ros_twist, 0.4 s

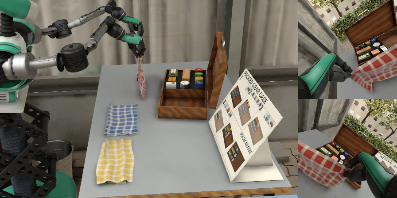R 637 17 1065, 21 8 -97, 97 -14 20, 0, tips 14 39 125, 23 51 126, 7 52 126, -10 43 56, -22 42 51. L 675 246 1076, 17 -12 -98, -98 12 -19, 0, tips 13 -41 125, 24 -48 125, 6 -50 126, -10 -43 56, -22 -42 51. Base. Camera 369 -1677 1702, 16 87 -46, 98 -20 -3

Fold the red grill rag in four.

right_twist: {linear: {x: -0.093, y: 0.012, z: -0.022}, angular: {x: -0.05, y: -0.08, z: 0.00}}
right_gripper: {position: 0.000}
right_thumb: {thumb_x: 0.000, thumb_y: 0.000, thumb_z: 0.000}
right_index: {index_x: 0.000, index_y: 0.000, index_z: 0.000}
right_middle: {middle_x: 0.000, middle_y: 0.000, middle_z: 0.000}
right_ring: {ring_x: 0.000, ring_y: 0.000, ring_z: 0.000}
right_little: {little_x: 0.000, little_y: 0.000, little_z: 0.000}
left_twist: {linear: {x: -0.092, y: 0.016, z: -0.020}, angular: {x: 0.05, y: -0.09, z: 0.01}}
left_gripper: {position: 0.000}
left_thumb: {thumb_x: 0.000, thumb_y: 0.000, thumb_z: 0.000}
left_index: {index_x: 0.000, index_y: 0.000, index_z: 0.000}
left_middle: {middle_x: 0.000, middle_y: 0.000, middle_z: 0.000}
left_ring: {ring_x: 0.000, ring_y: 0.000, ring_z: 0.000}
left_little: {little_x: 0.000, little_y: 0.000, little_z: 0.000}
cmd_vel: {linear: {x: 0.000, y: 0.000}, angular: {z: 0.000}}
